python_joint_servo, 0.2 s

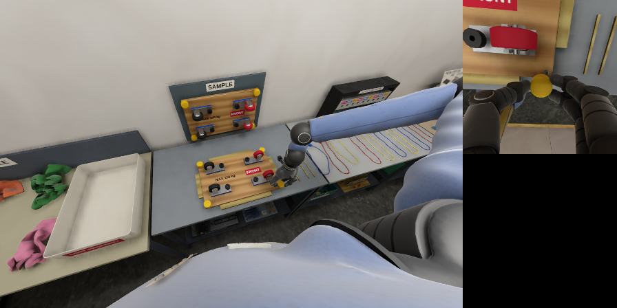R joints 91 64 -127 132 -63 -24 -121, 452 -372 79, 1 -2 -100, 6 -100 2, 30, tips 0 -27 176, 15 26 178, -15 26 178. Torso joints 845. Camera 128 -25 853, 60 -13 -79, -22 -98 0
arm.servo_j([1.595, 1.119, -2.218, 2.308, -1.092, -0.420, -2.108])
arm.gripper.move(0.030)
arm.move_thumb(0.000, -0.027, 0.176)
arm.move_index(0.015, 0.026, 0.178)
arm.move_middle(-0.015, 0.026, 0.178)
torso.move(0.845)

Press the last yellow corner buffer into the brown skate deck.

arm.servo_j([1.594, 1.117, -2.217, 2.308, -1.093, -0.421, -2.106])
arm.gripper.move(0.015)
arm.move_thumb(0.000, -0.014, 0.172)
arm.move_index(0.015, 0.015, 0.175)
arm.move_middle(-0.015, 0.015, 0.175)
